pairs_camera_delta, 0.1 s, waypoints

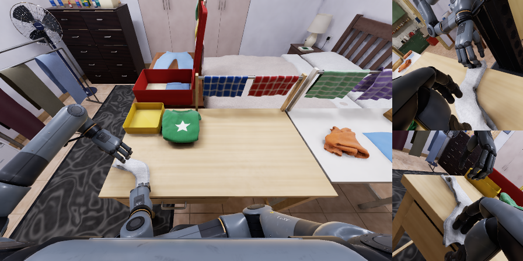R -220 287 548, -10 52 85, -35 -82 46, 41, tips 16 19 123, 26 75 124, 6 78 125, -15 75 121. L -344 120 600, 9 67 74, -92 -22 32, 45, tips 17 -16 123, 26 -78 125, 6 -78 124, -15 -78 121. Base. Head 0 50. Camera 1400, 0 -64 -77

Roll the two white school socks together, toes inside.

R: position x=+0 y=+1 z=+2 rotation rx=+2.3 ry=-0.8 rz=+0.7 grip=-1 thumb thumb_x=+0 thumb_y=+0 thumb_z=+0 index index_x=+0 index_y=+0 index_z=+0 middle middle_x=+0 middle_y=-1 middle_z=+0 ring ring_x=+0 ring_y=+0 ring_z=+0 | L: position x=+1 y=+0 z=+1 rotation rx=+0.1 ry=-0.2 rz=-0.2 grip=-1 thumb thumb_x=+0 thumb_y=+0 thumb_z=+0 index index_x=+0 index_y=+0 index_z=+0 middle middle_x=+0 middle_y=+0 middle_z=+0 ring ring_x=+0 ring_y=+0 ring_z=+0 | base forward=+0 left=+1 turn_left=+0.0
